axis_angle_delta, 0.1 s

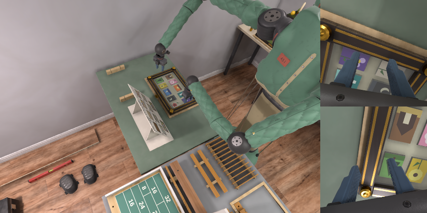R 505 -743 102, 1 0 -100, -41 91 0, 46. L 471 -347 101, 0 0 -100, 99 13 0, 46. Base. Camera 1063 297 1267, -27 -49 -83, -88 47 1

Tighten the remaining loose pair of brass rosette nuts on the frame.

right position: -3.7 0.1 0.0; rotation: 0.00 0.00 1.00 25.5
left position: -4.9 0.1 -0.6; rotation: 0.00 0.00 1.00 25.0
base: 0.0 0.0 0.0
